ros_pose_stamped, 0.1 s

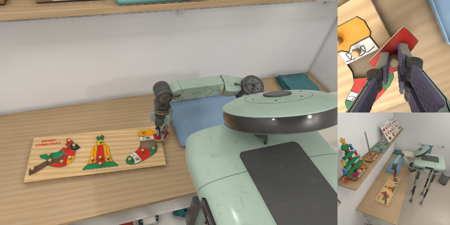R 533 155 73, 0 -1 -100, -52 -85 1, 11. Base. Camera -183 368 976, 66 -22 -72, -26 -96 6
pose: {position: {x: 0.5328, y: 0.1547, z: 0.0725}, orientation: {x: 0.963, y: -0.271, z: 0.000, w: 0.005}}
gripper: {position: 0.0106}
base: {forward: 0.0000, left: 0.0000, turn_left: 0.000}

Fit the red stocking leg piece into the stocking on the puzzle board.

pose: {position: {x: 0.5280, y: 0.1972, z: 0.0677}, orientation: {x: 0.924, y: -0.382, z: -0.001, w: -0.002}}
gripper: {position: 0.0076}
